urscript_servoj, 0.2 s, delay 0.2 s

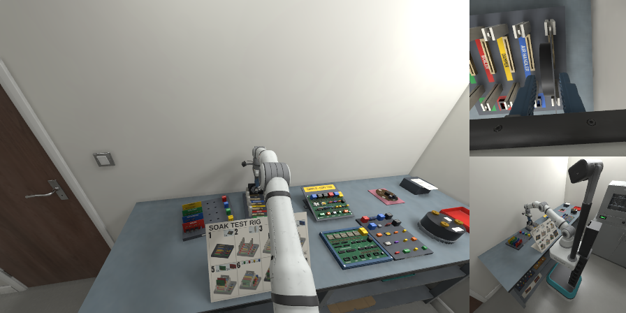R joints 10 61 50 0 69 -94, 776 -123 147, 0 0 -100, 100 -10 0, 29. Torso joints 583. Base. Camera 14 136 791, 86 -13 -49, -15 -99 0
servoj([0.1699, 1.0585, 0.8750, -0.0006, 1.2088, -1.6417])
rq_move(188)
set_torso([0.583])
set_base([0.000, 0.000, 0.0000])

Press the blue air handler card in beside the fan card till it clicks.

servoj([0.0805, 0.9198, 1.0764, -0.0003, 1.1452, -1.5830])
rq_move(218)
set_base([0.000, 0.000, -0.0001])
